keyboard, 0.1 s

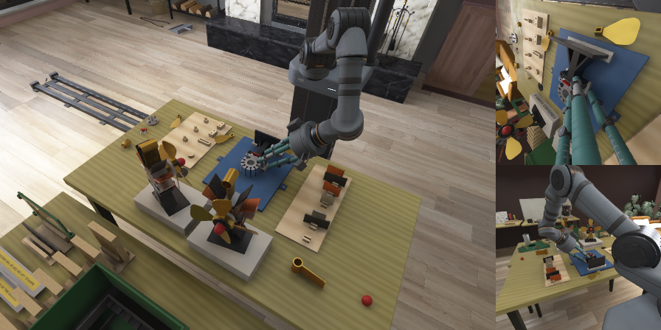R 74 684 674, -63 73 27, 72 42 56, 40. Base. Camera 745, 1 73 69, 100 -1 0

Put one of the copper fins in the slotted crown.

> d1 r7
